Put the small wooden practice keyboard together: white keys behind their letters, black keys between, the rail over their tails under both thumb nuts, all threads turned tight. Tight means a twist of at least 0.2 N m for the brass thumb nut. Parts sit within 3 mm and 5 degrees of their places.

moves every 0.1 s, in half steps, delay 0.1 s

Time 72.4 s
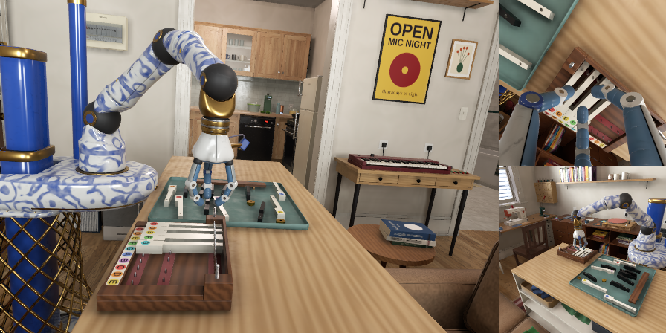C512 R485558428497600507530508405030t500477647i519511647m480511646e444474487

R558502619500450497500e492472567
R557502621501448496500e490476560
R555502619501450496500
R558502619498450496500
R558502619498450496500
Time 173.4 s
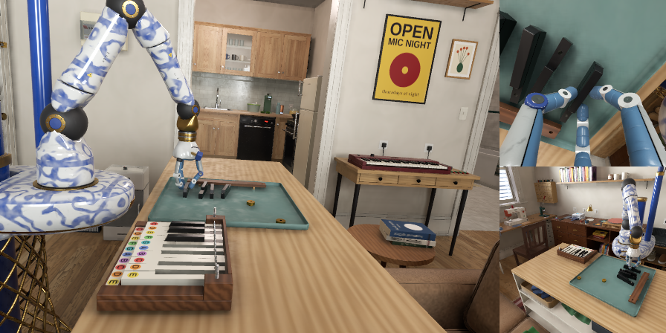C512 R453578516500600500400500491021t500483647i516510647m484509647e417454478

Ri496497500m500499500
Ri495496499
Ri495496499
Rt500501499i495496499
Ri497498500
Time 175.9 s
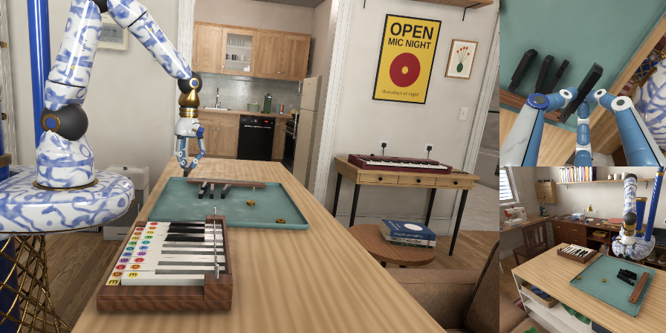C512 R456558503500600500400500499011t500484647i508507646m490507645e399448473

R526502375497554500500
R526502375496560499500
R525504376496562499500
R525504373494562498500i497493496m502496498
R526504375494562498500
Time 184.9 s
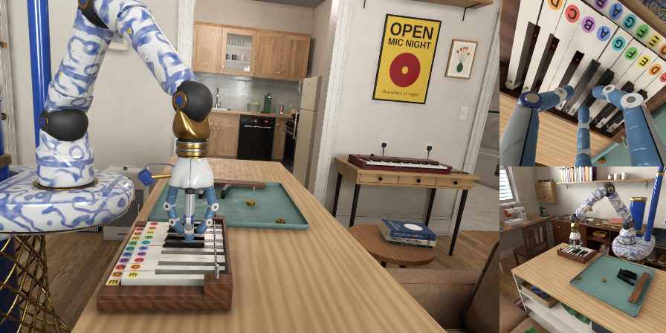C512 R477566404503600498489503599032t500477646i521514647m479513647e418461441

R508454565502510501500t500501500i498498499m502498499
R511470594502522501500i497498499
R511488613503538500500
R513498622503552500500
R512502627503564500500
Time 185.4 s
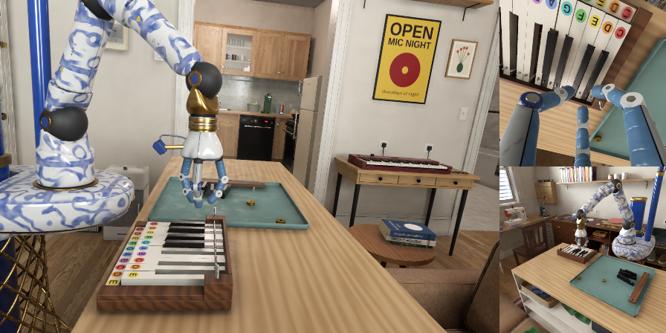C512 R479557425503600498511502599030t500478646i520512647m480512646e413455452

R512504627503570500500
R513502625506570500500
R513502625506570500500
R513502625503570500500
R512502627503572500500
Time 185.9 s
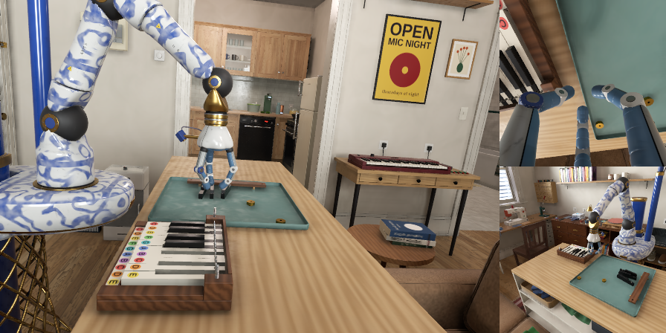C512 R482557459502600498567500574029t500478646i520512647m480511646e413452465

R513502625504572501500
R513502625504572501500
R513504625503572500500
R512504627503568500500
R512502624503562500500e513514556
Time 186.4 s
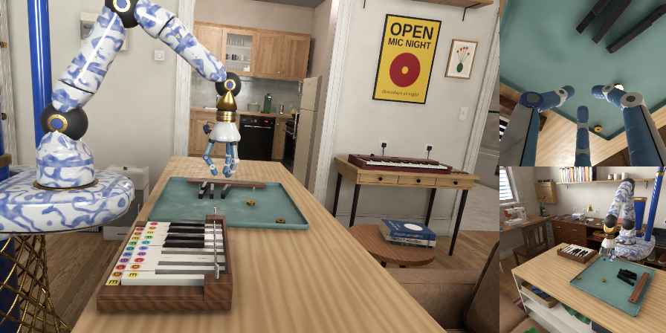C512 R486557492500600499598500518029t500478646i520512647m480511646e416454477

R513508620503550500500
R511520610501532498500
R509538582501516498500
R505554549
R503558524
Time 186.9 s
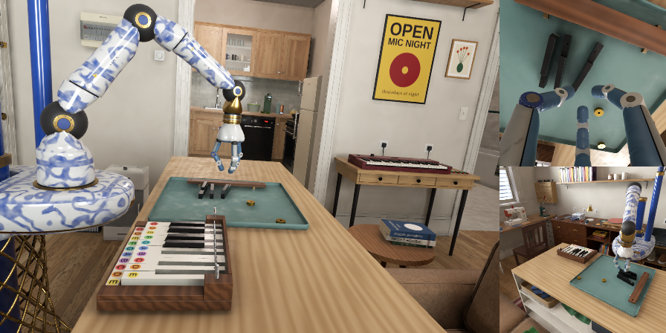C512 R488561518500600499599500487029t500478646i520512647m480511646e422460491

R502550507
R500536500
hold
R498506499
hold
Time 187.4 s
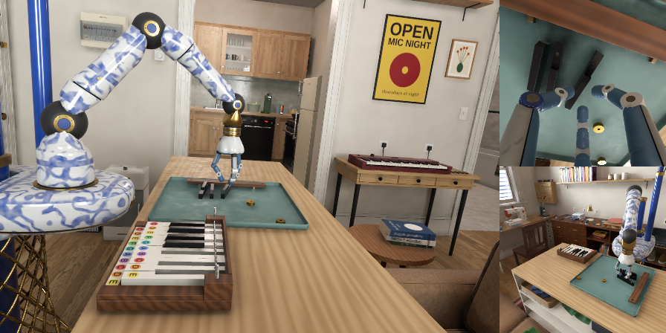C512 R488572522500600500599500486029t500478646i520512647m480511646e427464494

hold
R501508498
R500514497
R498524499
R500530500
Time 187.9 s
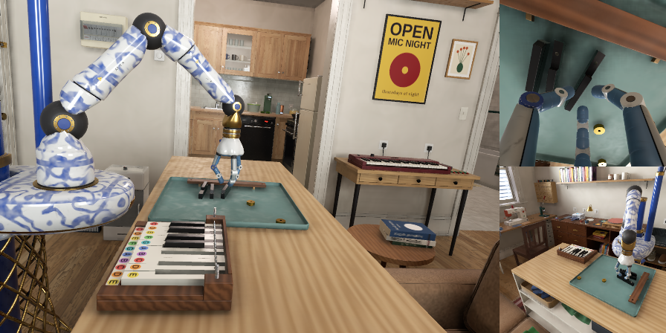C512 R488573521500600500599500486029t500478646i520512647m480511646e427465494

R502526501
R500518500
R498510499
hold
hold
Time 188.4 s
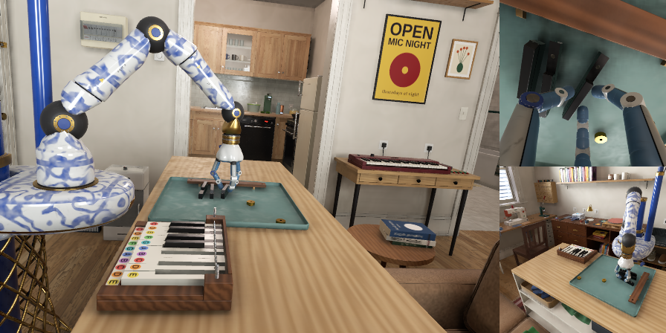C512 R488578521500600500599500486029t500478646i520512647m480511646e429467495

R500502500t500502500i497498500m502499500
Rt500504500i495497500m504498500
Rt500505500
Rt500504500i495497500m504498500
Rt500505500i495497500m504498500
Rt500499500i495497500m504497500
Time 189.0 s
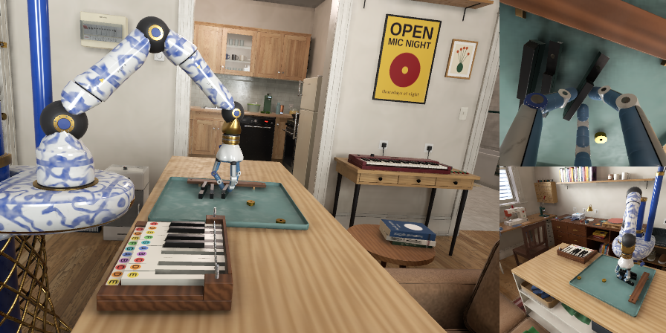C512 R488578521500600500599500486020t500482647i515509647m484510646e429467495

Rt500499500i500499499m504497500
Rm505497500
Rm505497500
Rm505497500
Rm506496499
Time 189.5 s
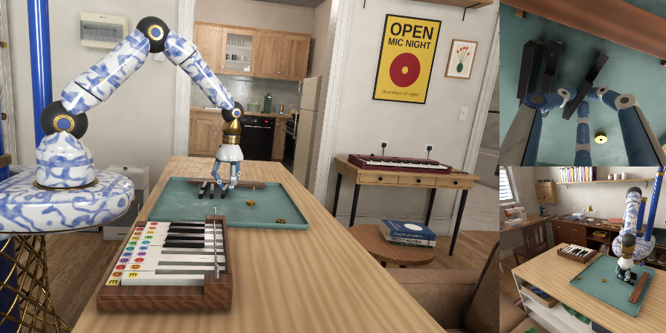C512 R488578521500600500599500486016t500481647i514508646m489507648e429467495

Rm506496499
Rt500503499i499500500m503497498
Rt500507498i495497498m506495496
Rt500508497i493496497m506494495
R500496500
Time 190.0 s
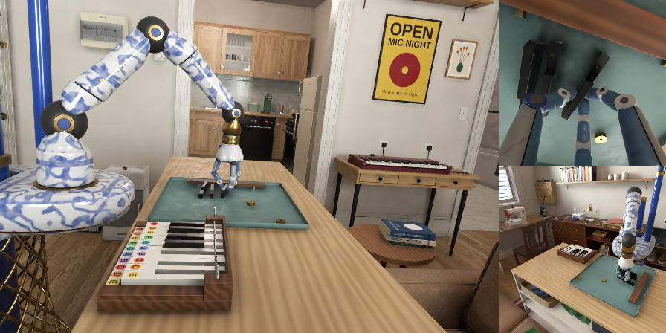C512 R488578521500600500599500486011t500482647i512507646m493506647e429467495

R500488500m507494496
R500478500i498498499m506494496
R500470500
R500462500
R500460500
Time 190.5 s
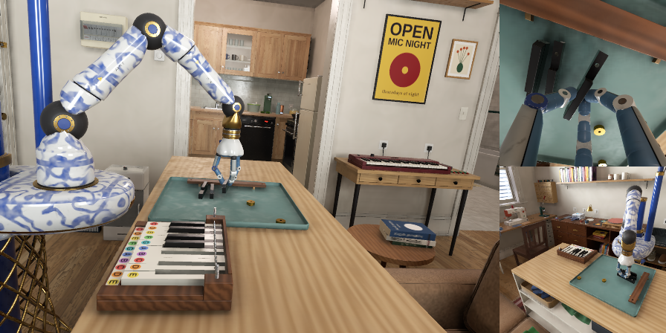C512 R488572521500600500599500486009t500482647i510506645m495506646e428465494

R500474500m504493496
hold
hold
hold
R500484497
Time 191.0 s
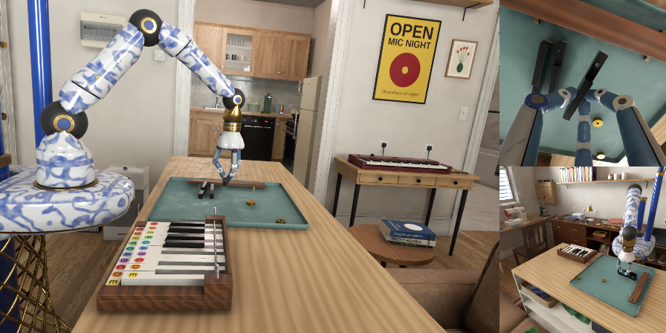C512 R488568521500600500599500486009t500482647i510506645m495506646e425463493

R499466489500502500500
R497454461
R493454428502506501500t500507497i499497499m504492497
R491470400502516501500
R488490382502526501500
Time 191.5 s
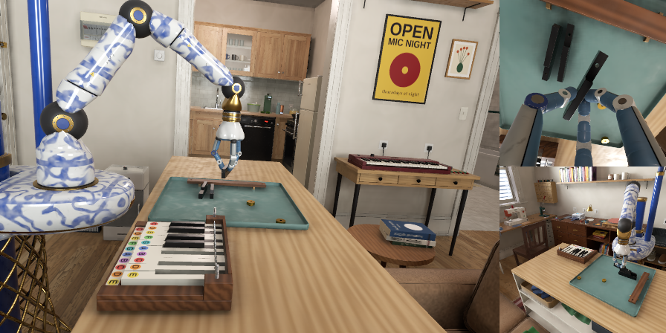C512 R487558511500600501598500483009t500482647i510506645m494506646e421458488

R489500375502536501500
R491502373502544501500
R491502373503548503500
R489502375503548503500
R488502373503548503500
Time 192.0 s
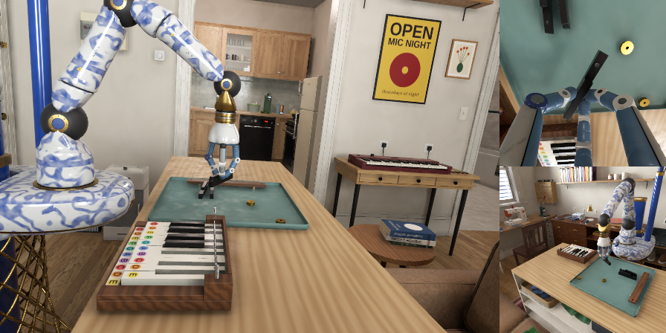C512 R485557478500600504586502448009t500482647i510506645m495506646e416454477

R488502373503550503500
R489502375502550504500
R489502375500550503500i500498500m503492497
R488502373502550504500
R489502375502548504500
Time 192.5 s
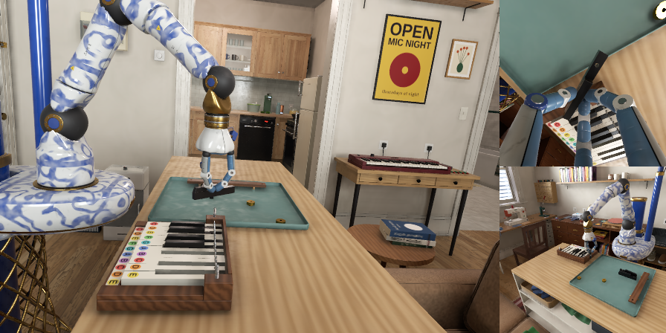C512 R482557445499600507554506416009t500482647i510506645m494506647e417454467

R491504373502548504500
R489504375502548504500
R488502373502542504500
R489504375500534503500
R490512389499522502500
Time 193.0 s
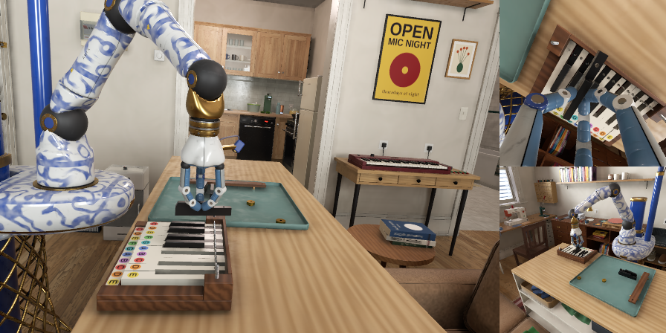C512 R480557411499599510515511402009t500482647i510506645m494506647e425460455

R492522406499512502500
R494530439
R498534469
R499524492
hold
